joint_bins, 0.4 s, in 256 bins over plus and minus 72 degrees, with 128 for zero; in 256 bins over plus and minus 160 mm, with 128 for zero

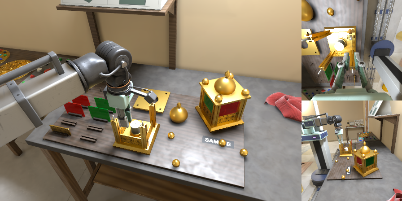R joints -58 93 88 93 0 -92 58, 386 546 155, 0 0 -100, 0 -100 0, 15. Torso joints 662. Camera 628 131 659, -26 70 -67, 95 30 -6

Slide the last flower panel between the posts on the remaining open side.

119 132 116 116 128 124 137 64 128
